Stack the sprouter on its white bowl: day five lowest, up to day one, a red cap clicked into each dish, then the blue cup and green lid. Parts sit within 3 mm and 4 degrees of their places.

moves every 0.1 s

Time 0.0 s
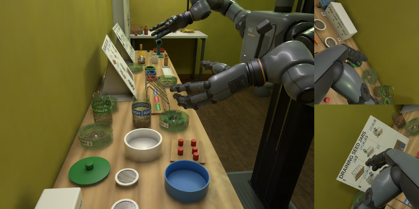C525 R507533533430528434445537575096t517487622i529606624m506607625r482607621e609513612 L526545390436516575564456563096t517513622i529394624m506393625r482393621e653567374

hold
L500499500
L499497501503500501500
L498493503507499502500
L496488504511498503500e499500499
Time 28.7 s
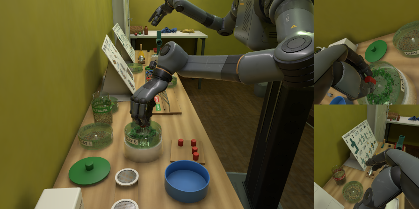C525 R497535612443582492486500599096t517487622i529606623m506607625r482607621e607539608 L495589410500600492573505568010t517467623i525439625m506441624r487446621e581529370

L500514500t502490498m500502499
L500515500t502490497i499508498
L500513500
L500510501t501492498i499507498
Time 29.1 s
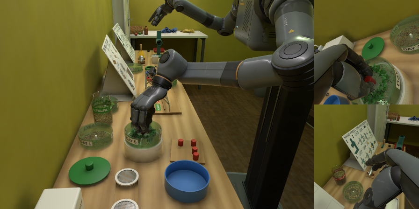C525 R497535612443582492486500599096t517487622i529606623m506607625r482607621e607539608 L495595411500600492573505568010t517466623i525439625m506441624r487446621e581532371

L500508500t501494499i500505499m500501500
Lt500498500i500502500
L501501500t501500500i500499500m500499500r500499500
Lt500501500i500499500m500499500r500498500
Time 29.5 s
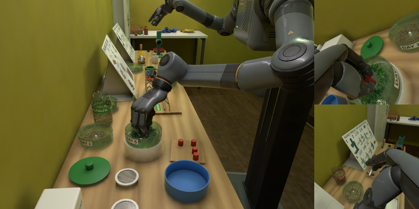C525 R497535612443582492486500599096t517487622i529606623m506607625r482607621e607539608 L495596411500600492573505568012t517467624i525438626m506440624r487445621e581533372

Lt500502500i500498500m500498500r500497500
Lt500503500i500498500m500497500r500497500
Lt500504500i500497500r500497500
L500501500t500504500
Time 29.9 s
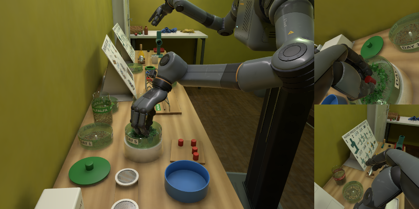C525 R497535612443582492486500599096t517487622i529606623m506607625r482607621e607539608 L495596411500600492573505568015t517468623i525437625m506437624r486442621e581533372

Lt500504500i500497500r500499500
Lt500505500
Li500496500
L500500500t500505501
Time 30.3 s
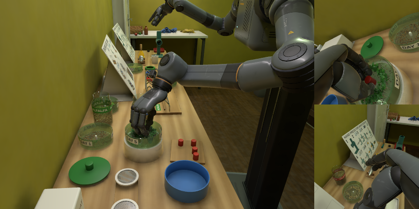C525 R497535612443582492486500599096t517487622i529606623m506607625r482607621e607539608 L495596410500600492573505568016t517469622i525436624m506437624r486441621e581533372

L500499500t500506501
L499497500i500496500
L499495501t499502501i500501500m500502500r500503500
L500495501t499498501i500504500m500504500r500505500
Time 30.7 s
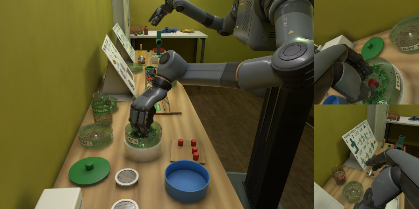C525 R497535612443582492486500599096t517487622i529606623m506607625r482607621e607539608 L495595411500600493573505568020t517473623i525434625m506438624r486443621e581533372

L500497500m500505500
Lt500495500i500505500m500505500r500505500
L500499499t500494500i500505500m500505500
Li500505500m500505500
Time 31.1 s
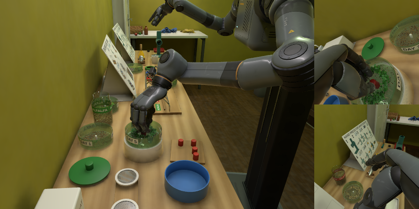C525 R497535612443582492486500599096t517487622i529606623m506607625r482607621e607539608 L495594411500600492573505568008t517467624i525441625m506444625r487448621e581532371

L500500500t500495500i500505500m500505500
L500501500t500495500i500505500m500504500
L500502500t500495500i500505500
L500505500t500495500i500505500
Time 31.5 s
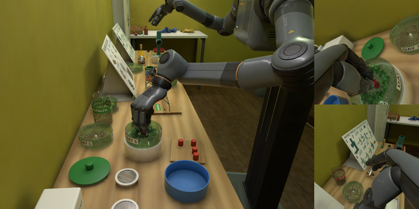C525 R497535612443582492486500599096t517487622i529606623m506607625r482607621e607539608 L495594411500600492573505568000t517462624i524446625m506448625r487448621e581532371

L501508500t501492497i500505498m500503499
L501509500t503477490i499513494m500507497
L501512500t506464480i498521489m500512494r500504500
L501514500t507461477i498523488m500513494e500502501
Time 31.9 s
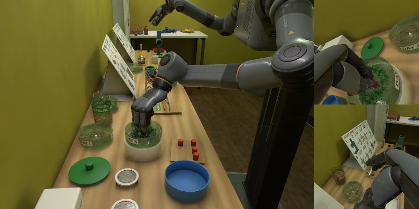C525 R498534613443582492486500599096t517487622i529606623m506607625r482607621e607539608 L495596411498600492573507568000t516458623i524447625m506452623r487450621e581534372

L501515499t507463478i498523488m500510494
L501516498t506468483i498521490m500508496
Lt505472486i499518492m500507497
Lt504477489i499515493m500505497
Lt504481492i499512495m500504498
L501515498t503484494i499510496m500503499
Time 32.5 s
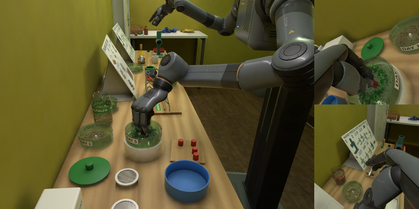C525 R498535613443582492486500599096t517487622i529606623m506607625r482607621e607538608 L495596411498600492573507568000t516458623i524447625m506452623r487452621e581533372

L501511499t503490496i500506497m500499500r500497500
L500505499t502496499i500502499m500496501r500495500
L500501499t501508501i501492500m500488502r499486501
L500495499t501504501i500497500m500494501r499494500
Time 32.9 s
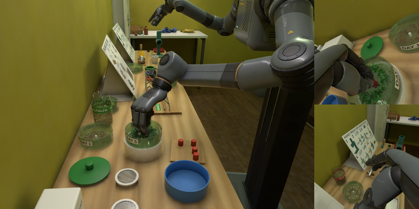C525 R497535612443582492486500599096t517487622i529606623m506607625r482607621e607539608 L495596411500600492573505568000t517460623i524444625m506446624r487444621e581533372

L500485500t500510501i501492500m500489501r499492500
L501476503500501500500t500512500i501490500m500489500r499491499
R501500501 L503472513500505500500t500510500i501491500r499491500
L505471526501510501500e495489497
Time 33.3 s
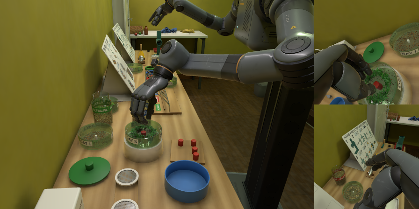C525 R498534613443582492486500599096t517487622i529606623m506607625r482607621e607538608 L496585415499600493577505564021t517472624i525434625m506434625r486434621e580530370

L507474536501514501500t500502500
L508478542500517500500
R499500499 L505481545500518501500
L502483546501518501500
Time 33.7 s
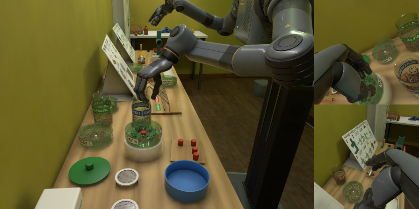C525 R497535612443582492486500599096t517487622i529606623m506607625r482607621e607539608 L498576433496600494590507542023t517473624i525433625m506433625r486433621e576529371

R500500501 L496487546501518500500e479507511
R501500501 L491491546501518500500e476508514
L485495546501518501500e475510517
L481499544502518501500
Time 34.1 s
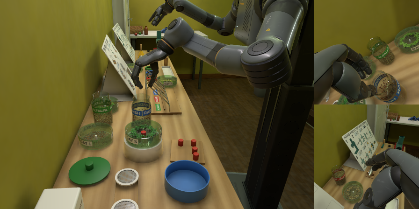C525 R498534613443582492486500599096t517487622i529606623m506607625r482607621e607538608 L493572453494600496598507516023t517473624i525433625m506433625r486433621e566533378

L477504541502518501500
L474510537501518501500
L471517531501518501500
L469522526502518501500
